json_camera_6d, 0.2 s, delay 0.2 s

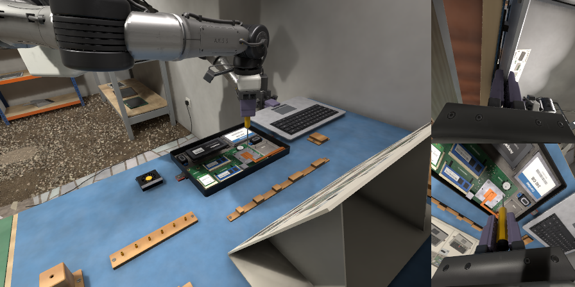R 87 -92 623, 7 84 54, 3 -54 84, 16. L 244 -154 943, 55 42 -72, -6 -84 -54, 5. Base. Camera 406, -7 -84 -54
{"right": {"position": [0.087, -0.092, 0.623], "rotation": [-0.997, 0.041, 0.058, 0.027, -0.541, 0.841], "gripper": 0.016}, "left": {"position": [0.244, -0.154, 0.943], "rotation": [0.831, -0.345, 0.436, -0.064, -0.838, -0.541], "gripper": 0.005}, "base": [0.000, 0.000, 0.000]}

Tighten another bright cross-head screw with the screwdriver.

{"right": {"position": [0.089, -0.090, 0.626], "rotation": [-0.541, -0.425, 0.725, 0.839, -0.337, 0.428], "gripper": 0.000}, "left": {"position": [0.244, -0.155, 0.942], "rotation": [0.831, -0.347, 0.435, -0.068, -0.839, -0.540], "gripper": 0.000}, "base": [0.000, 0.000, 0.000]}
